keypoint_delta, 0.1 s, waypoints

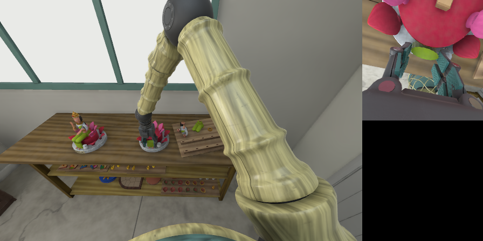R -197 626 572, 0 100 2, 100 0 -6, 55. Base. Head -19 38. Camera 703, 0 61 79, 100 0 0

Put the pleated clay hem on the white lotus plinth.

R500500500493500500506500500 E502500
